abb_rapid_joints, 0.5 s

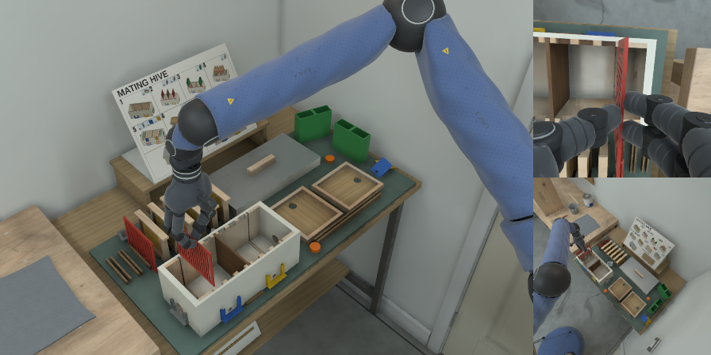R joints -7 130 -19 94 -53 38 90, 576 -823 279, 7 3 -100, 97 23 8, 0, tips 0 -11 176, 15 9 178, -15 9 178. Torso joints 623. Base. Camera 818 -18 1189, -36 -65 -66, -87 49 -1
MoveAbsJ [-7.0,130.1,-19.4,93.9,-53.0,38.3,90.4], vmax, fine, tool0;
g_MoveTo 0.0;
Set_thumb [0.0,-11.2,175.9];
Set_index [15.2,8.8,177.7];
Set_middle [-15.2,8.9,178.0];
Set_torso [623.3];
Set_base [0.0,0.0,0.0];

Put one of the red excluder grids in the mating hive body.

MoveAbsJ [-9.3,129.6,-18.5,91.5,-53.3,41.6,89.2], vmax, fine, tool0;
Set_thumb [0.0,2.2,169.9];
Set_index [15.2,-0.9,173.6];
Set_middle [-15.2,-1.8,173.7];
Set_base [-0.1,0.1,0.0];
